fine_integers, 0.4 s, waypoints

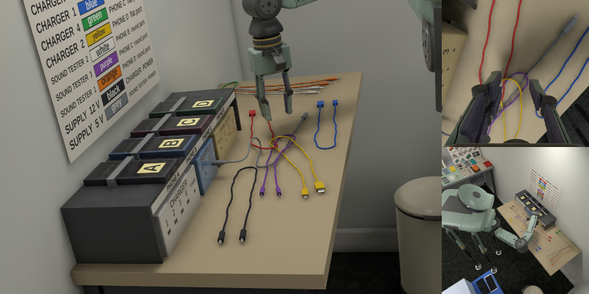R 598 172 876, 0 0 -100, -28 -96 0, 42. Base. Camera -564 892 1360, 83 -40 -38, -49 -86 -17
59750,17222,87601,-31101,4383,-50,4247,0,0,0

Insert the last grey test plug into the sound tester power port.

63589,8570,87538,-29212,11602,-92,4249,7,3,1
